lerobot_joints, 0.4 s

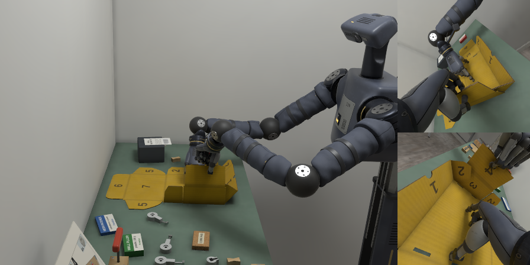R joints 46 11 -25 58 61 -85 -72, 611 -105 862, 3 1 -100, 5 100 1, 75, tips 15 -15 121, 15 106 123, 6 44 74, -10 40 66, -21 39 60. L joints 62 27 -60 86 77 -67 -38, 587 44 974, 18 2 -98, -14 99 0, 0, tips 18 -33 107, 20 -47 107, 6 -44 64, -10 -41 57, -22 -41 51. Torso joints 738. Base. Camera 678 1526 1678, -3 -94 -35, -100 2 4
{"right_j1.pos": 46.2, "right_j2.pos": 11.3, "right_j3.pos": -25.1, "right_j4.pos": 58.0, "right_j5.pos": 61.0, "right_j6.pos": -85.3, "right_j7.pos": -71.7, "right_grip.pos": 78, "right_thumb_x.pos": 14.6, "right_thumb_y.pos": -15.3, "right_thumb_z.pos": 121.1, "right_index_x.pos": 15.3, "right_index_y.pos": 105.5, "right_index_z.pos": 123.5, "right_middle_x.pos": 6.0, "right_middle_y.pos": 43.5, "right_middle_z.pos": 74.3, "right_ring_x.pos": -10.1, "right_ring_y.pos": 40.1, "right_ring_z.pos": 66.5, "right_little_x.pos": -21.0, "right_little_y.pos": 38.6, "right_little_z.pos": 59.9, "left_j1.pos": 62.3, "left_j2.pos": 27.3, "left_j3.pos": -60.5, "left_j4.pos": 85.5, "left_j5.pos": 76.9, "left_j6.pos": -66.6, "left_j7.pos": -37.7, "left_grip.pos": 0, "left_thumb_x.pos": 18.0, "left_thumb_y.pos": -33.3, "left_thumb_z.pos": 107.0, "left_index_x.pos": 20.2, "left_index_y.pos": -47.5, "left_index_z.pos": 107.4, "left_middle_x.pos": 6.3, "left_middle_y.pos": -44.2, "left_middle_z.pos": 63.5, "left_ring_x.pos": -9.7, "left_ring_y.pos": -41.1, "left_ring_z.pos": 56.8, "left_little_x.pos": -21.6, "left_little_y.pos": -41.1, "left_little_z.pos": 51.4, "t1.pos": 738.4, "forward.pos": 0.0, "left.pos": 0.0, "turn_left.pos": 0.0}

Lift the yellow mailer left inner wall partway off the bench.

{"right_j1.pos": 45.5, "right_j2.pos": 10.8, "right_j3.pos": -25.4, "right_j4.pos": 54.5, "right_j5.pos": 61.0, "right_j6.pos": -84.3, "right_j7.pos": -74.3, "right_grip.pos": 62, "right_thumb_x.pos": 18.5, "right_thumb_y.pos": -7.2, "right_thumb_z.pos": 123.1, "right_index_x.pos": 19.6, "right_index_y.pos": 91.1, "right_index_z.pos": 126.9, "right_middle_x.pos": 6.0, "right_middle_y.pos": 43.5, "right_middle_z.pos": 74.2, "right_ring_x.pos": -10.2, "right_ring_y.pos": 40.3, "right_ring_z.pos": 66.5, "right_little_x.pos": -20.5, "right_little_y.pos": 38.4, "right_little_z.pos": 59.9, "left_j1.pos": 59.7, "left_j2.pos": 31.8, "left_j3.pos": -57.6, "left_j4.pos": 85.9, "left_j5.pos": 80.7, "left_j6.pos": -65.1, "left_j7.pos": -42.7, "left_grip.pos": 0, "left_thumb_x.pos": 18.5, "left_thumb_y.pos": -36.6, "left_thumb_z.pos": 103.6, "left_index_x.pos": 22.2, "left_index_y.pos": -38.4, "left_index_z.pos": 99.4, "left_middle_x.pos": 6.3, "left_middle_y.pos": -45.0, "left_middle_z.pos": 62.7, "left_ring_x.pos": -10.2, "left_ring_y.pos": -43.5, "left_ring_z.pos": 55.6, "left_little_x.pos": -21.4, "left_little_y.pos": -41.7, "left_little_z.pos": 51.1, "t1.pos": 737.0, "forward.pos": 0.0, "left.pos": 0.0, "turn_left.pos": 0.0}
